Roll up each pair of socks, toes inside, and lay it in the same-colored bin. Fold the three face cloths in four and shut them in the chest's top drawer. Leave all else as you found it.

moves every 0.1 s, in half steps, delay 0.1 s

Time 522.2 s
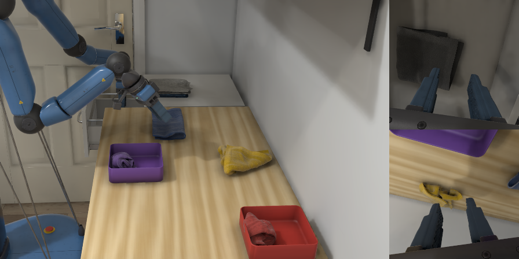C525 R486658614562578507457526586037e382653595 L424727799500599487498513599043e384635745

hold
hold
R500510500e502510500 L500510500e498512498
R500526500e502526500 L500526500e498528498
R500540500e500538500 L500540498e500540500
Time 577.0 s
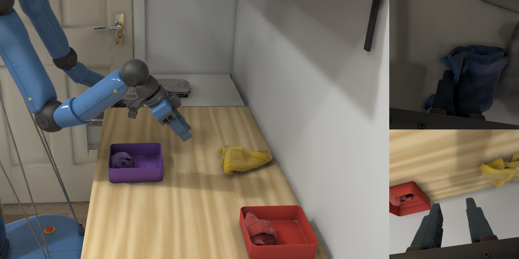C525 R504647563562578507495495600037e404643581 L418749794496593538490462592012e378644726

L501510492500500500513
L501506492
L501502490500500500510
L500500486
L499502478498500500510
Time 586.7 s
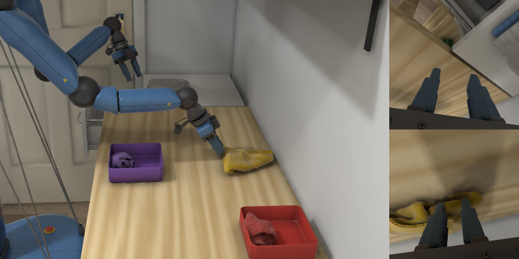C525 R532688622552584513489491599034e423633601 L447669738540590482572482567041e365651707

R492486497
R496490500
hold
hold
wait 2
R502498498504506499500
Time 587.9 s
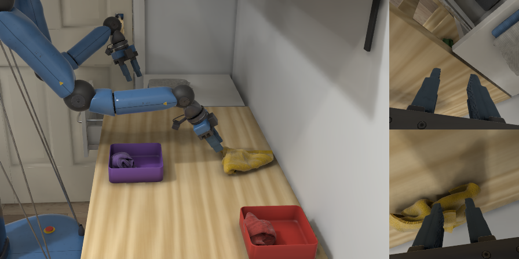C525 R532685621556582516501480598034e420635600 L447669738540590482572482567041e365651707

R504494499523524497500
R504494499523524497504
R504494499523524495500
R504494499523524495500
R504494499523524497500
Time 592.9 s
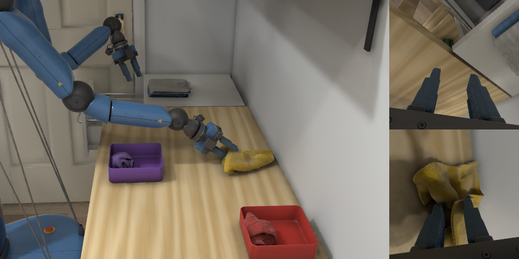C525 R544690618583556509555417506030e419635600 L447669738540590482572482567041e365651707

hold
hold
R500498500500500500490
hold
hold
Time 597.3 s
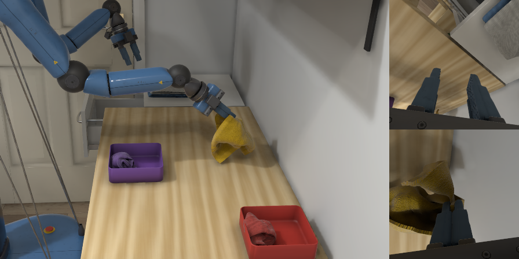C525 R540656620576564511556427540005e417619600 L447651738540590482572482567041e365633707

R484456512473476507500
R484458512473478507500
R482458516475476507500
R481458522477472505500
R479460526477470503500
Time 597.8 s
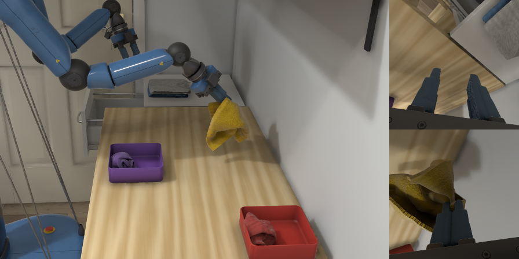C525 R536644624569571511547444568005e418618602 L447651738540590482572482567041e365633707

R474462527478472501500
R472462529478472501500
R472464533477472503500
R470466535477472503500
R467468536479470503500
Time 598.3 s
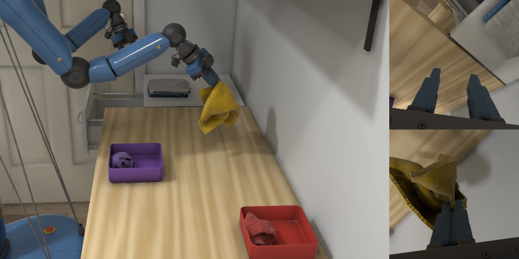C525 R528634632564576514526461588005e418618605 L447651738540590482572482567041e365633707

R465470536479470503500
R466474534477472503500
R464478534477472503500
R462480534480470502500
R462484530480470502500
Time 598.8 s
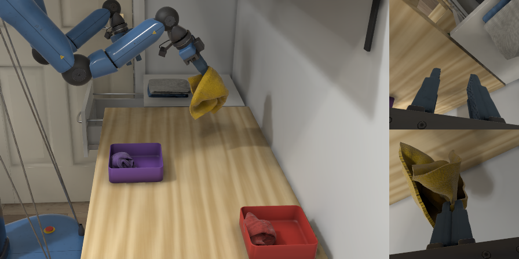C525 R518627642558580515501481598005e418617609 L447651738540590482572482567041e365633707

R462490528480470500500
R458490527480470498500
R454490527480470498500
R452492526482470498500
R450492526482468498500
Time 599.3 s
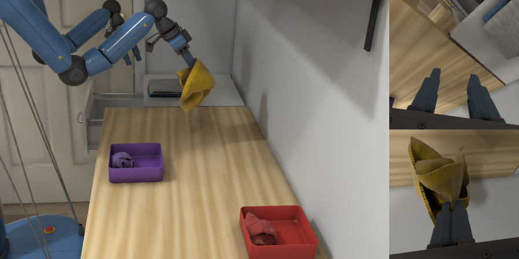C525 R505624650554582516470502595005e413619613 L447651738540590482572482567041e365633707

R448492526480468498500
R447494524480470498500
R443494523482470498500
R441496523482468500500
R441496523482468498500
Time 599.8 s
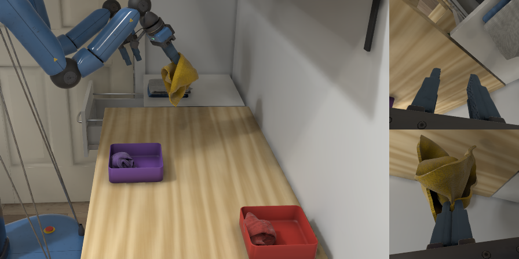C525 R492622656552584516446517582005e407622615 L447651738540590482572482567041e365633707

R441498523482470498500
R449498518484476498500
R464500512490482499500
R483500506494490499500
hold
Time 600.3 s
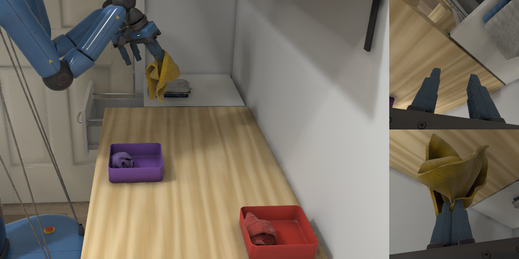C525 R478622661550585516430528565005e401624616 L447651738540590482572482567041e365633707

hold
R500500500
hold
hold
hold
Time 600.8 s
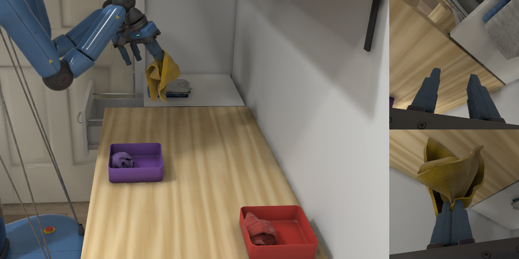C525 R478622661550585516430529565005e401624616 L447651738540590482572482567041e365633707

hold
hold
hold
hold
hold
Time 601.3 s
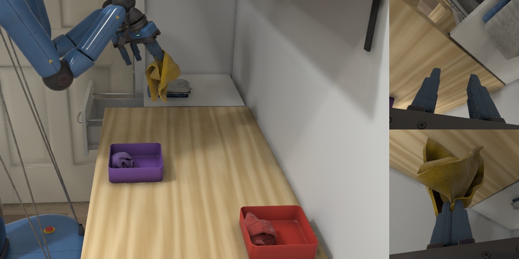C525 R478622661550585516430529565005e401624616 L447651738540590482572482567041e365633707

hold
hold
hold
hold
hold
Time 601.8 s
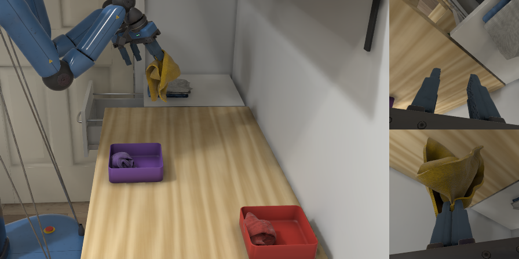C525 R478622661550585516430529565005e401624616 L447651738540590482572482567041e365633707

L507504491496506500500
L517508480490512499500
L526514471486518498500
L531518463482522498500
L533520460480524498500
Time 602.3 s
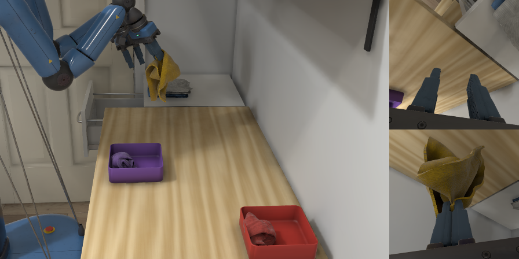C525 R478622661550585516430529565005e401624616 L451654733538588471578486561041e367633708

L535520460478526499500
L533520462478526499500
L531518462480524498500
L531518460480524498500
L533518462480526498500
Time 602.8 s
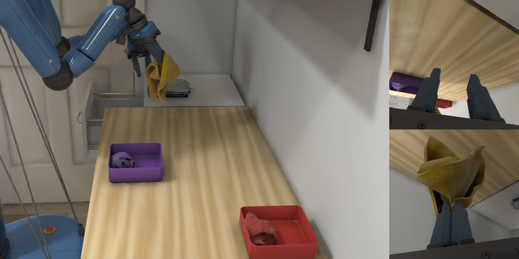C525 R478622661550585516430529565005e401624616 L461660721528578443592496540041e378630714

L533518464480526498500
L531518462480524498503
L531520462480524498500
L531518463480524498500
L530518465480524500500
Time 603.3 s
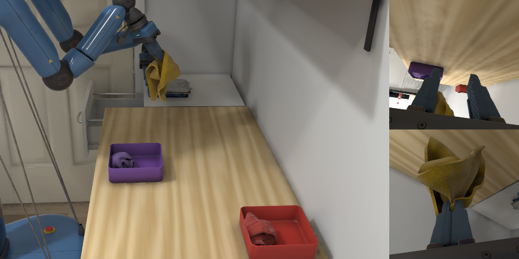C525 R478622661550585516430529565005e401624616 L470666710513564424599500516044e392624718

L530518465480524500500
L524514471484520498500
L517508480490514499500
L507504491494506499500
hold
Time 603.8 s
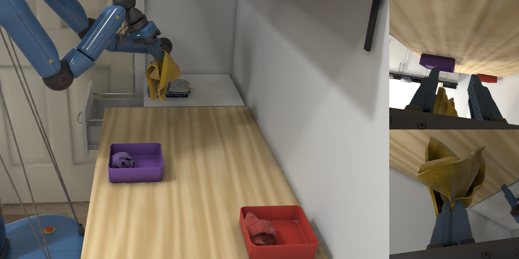C525 R479622661550585516430529565005e401624616 L476669704500553415600500500044e405615722

hold
hold
hold
hold
hold
hold
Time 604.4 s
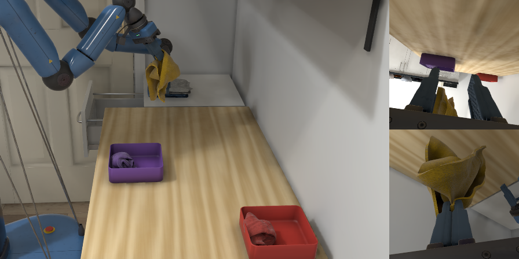C525 R478622661550585516430529565005e401624616 L476669704500553415600500500044e406614722

hold
hold
hold
hold
hold
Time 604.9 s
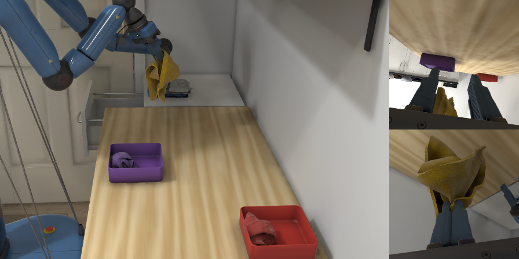C525 R478622661550585516430529565005e401624616 L476669704500553415600500500044e406614722

hold
hold
hold
hold
hold
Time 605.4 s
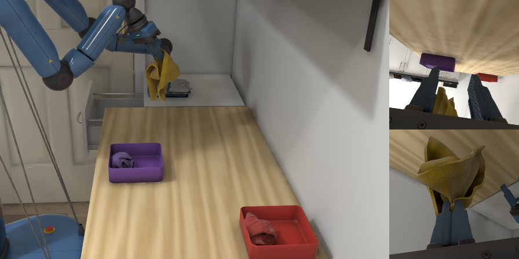C525 R478622661550585516430529565005e401624616 L476669704500553415600500500044e406614722

R500498500504504502500 L499496496500496498500
R500498502508512503500 L495494493499490496500
R497500506512520503500 L491490489497484492500
R497500508514524504500 L490486487495480489500
R497498506515526506500 L488486486493478489500
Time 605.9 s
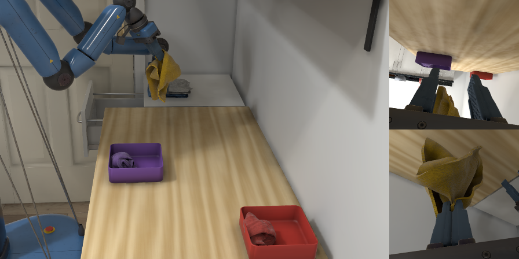C525 R478622662549585516437522574005e401624617 L475667702510552415599496509044e396622718

R499498506515528506500 L488486486493478489500
R499500506515530506500 L490486487496478487500
R499500506517530506500 L490486487496478487500
R499500508518528504500 L490484487495478489500
R497498508516528504500 L488484486495478489500
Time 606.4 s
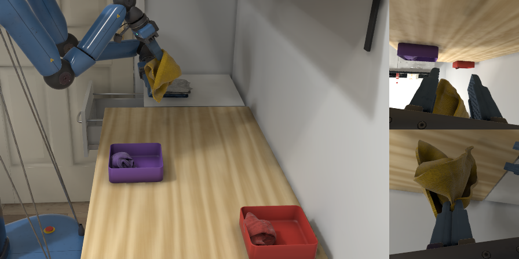C525 R478622664549586516456508590004e401624618 L472664699531546417595486528044e382629713

R497498506515528506500 L488486486494480487500
R499500506517528506500 L487486488494480487500
R499500508518528504500 L489484489495478489500
R499500508516528504500 L489486489495478489500
R499498506515528506500 L487484488494478487500
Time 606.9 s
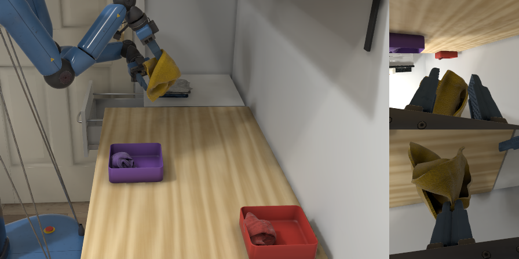C525 R478622666549585516482492598004e401623619 L469660695553538424585479548044e366633705

R499498506517528506500 L487484488494478487500
R497500506517528506500 L487484488495478489500
R497500506516528504500 L487486488495480489500
R499498506512522503500 L491488491495484489500
R500498504510516503500 L493492495497488494500
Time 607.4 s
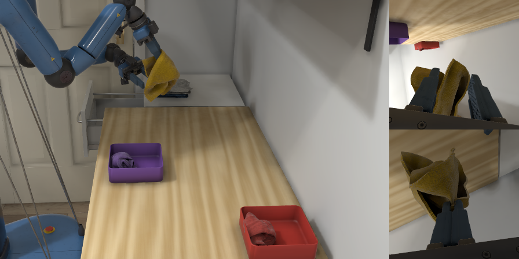C525 R478622668549585516509476597004e401623619 L465655692571528435571473565044e351634698

hold
R500500502 L500500500500498500500
hold
hold
hold
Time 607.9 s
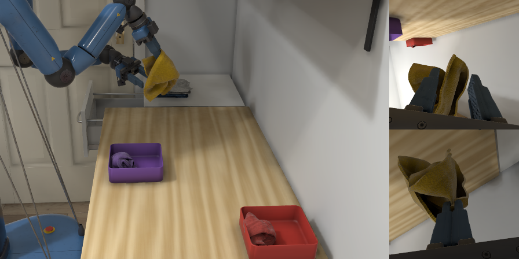C525 R478622668549586516516473595004e401623620 L465655692575525439566472570044e347633696

hold
hold
hold
hold
hold
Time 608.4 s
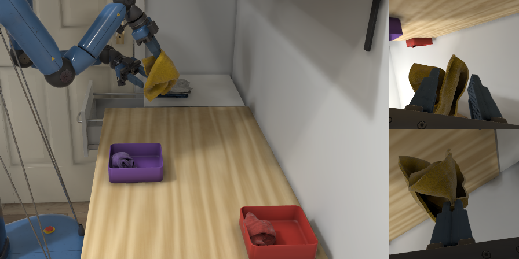C525 R478622668549585516516473595004e401623620 L465655692575525439566472570044e347633696

hold
hold
hold
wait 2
L504502497501504494500
L509506495501510490496
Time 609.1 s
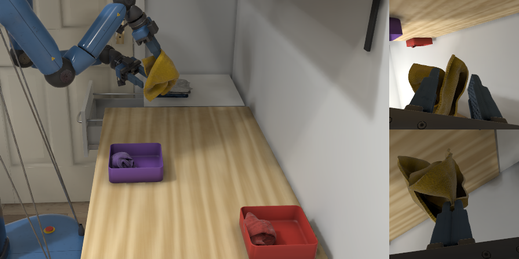C525 R478622668549585516516473595004e401623620 L465655691575524438566470569044e348634696

L515510492504516486500
L519510490504522480494
L520512488504524480500
L518510486504522480500
L516506484504522480500
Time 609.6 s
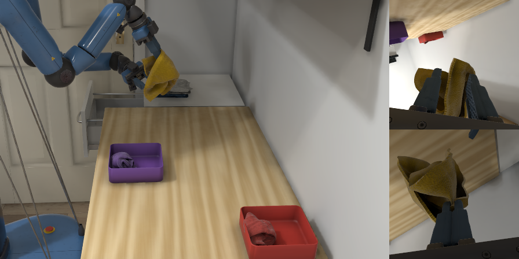C525 R478622668549585516516473595004e401623620 L469658689566515426572458556038e357634700

L516504484504520482500
L516504482503512490500
L517504480502504496497
L517504480
L517504478
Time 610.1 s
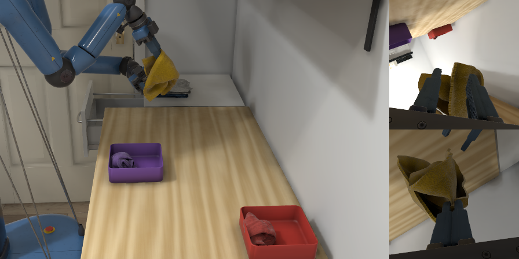C525 R478622668549585516516473595004e401623620 L474659684558510419572449546038e367633704

L517502474
L515502474
L513502477
L508500485
L503498492
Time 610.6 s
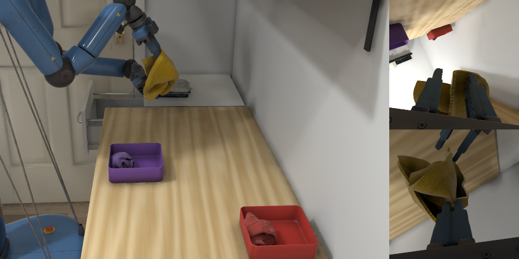C525 R478622668549585516516473595004e401623620 L479660677558511420572449546035e370632704

hold
hold
L500500500500500500491
hold
hold
hold
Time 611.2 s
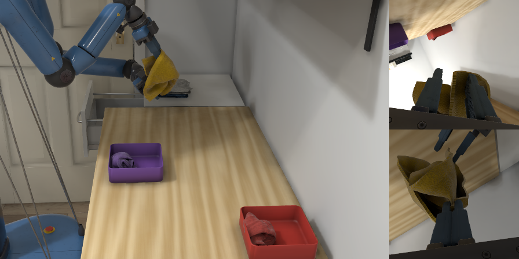C525 R478622668549585516516473595004e401623620 L479660677558511420572449546035e370632704

hold
hold
L500500500500500500489
hold
hold
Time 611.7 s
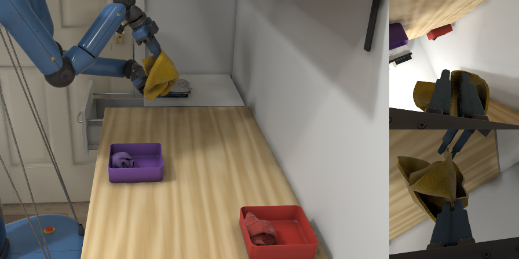C525 R478622668549585516516473595004e401623620 L479660677558511420572449546015e370632704

L500498500500500500492
hold
hold
hold
L498500500500500500495
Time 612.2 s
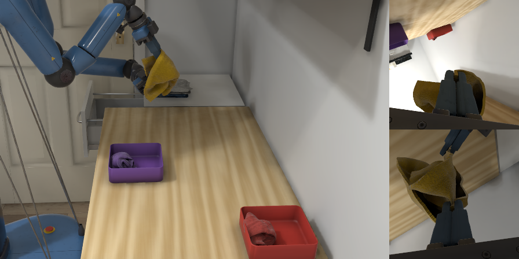C525 R478622668549585516516473595004e401623620 L479660677558511420573449546005e370632704

hold
hold
hold
hold
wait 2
R500500498 L500498500500498502500
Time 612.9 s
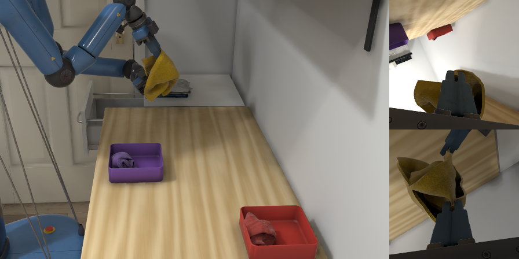C525 R478622668549585516516473595004e401623620 L479660677558511420573449546003e370632704

R503502494498494498500 L500494502499496506500
R503506492496486498500 L498490504501492508500
R503510488495478495500 L495484507502486514500
R506512483493472493500 L493478509504482519500
R506514481491468493500 L493478509504480519500
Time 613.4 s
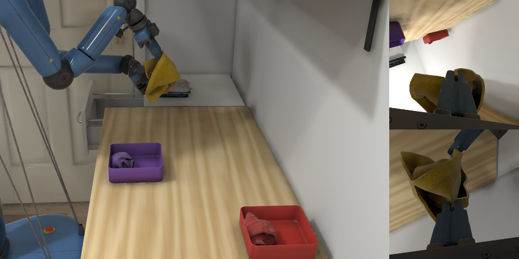C525 R479624666549585520503476597004e400624618 L478657678564517425573455551003e366633702

R506514481491468493500 L493478509502480520500
R506514483491468493500 L493476511502480520500
R506514483491466493500 L492478513502480520500
R506514483491466493500 L493478511502480520500
R506514481491468495500 L493478511502480520500
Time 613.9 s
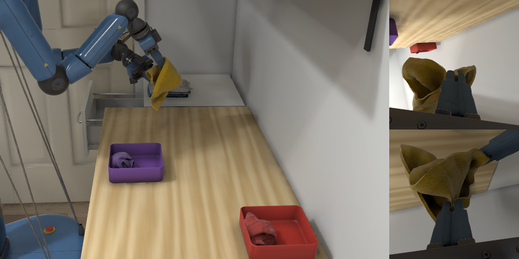C525 R481628661548583528471485595004e398626612 L476651681572532438570467564003e356634700

R506514481489468493500 L493478511502480520500
R506516483489468493500 L493478511502480520500
R506516483491468493500 L491478511502480520500
R506514483491468493500 L491478511502482520500
R504510486493474495500 L493482509502484516500
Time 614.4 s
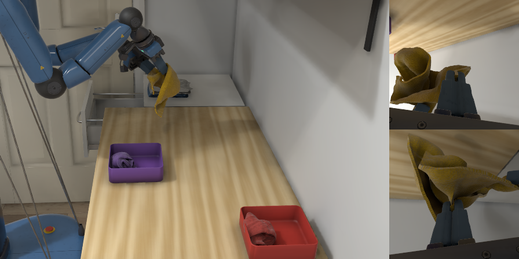C525 R483633656543583534441498580004e397628607 L473644685574549455561479577003e353634699

R503506490494482497500 L495488507502488512500
R503504494496490498500 L498494504
hold
hold
hold
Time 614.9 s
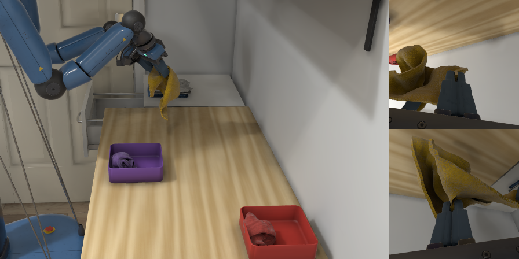C525 R483634654541584536434501575004e398628606 L473643686574554459558482580003e354634699

hold
hold
R498498500500500500510
R498498500500500500504
R500500500500500500514
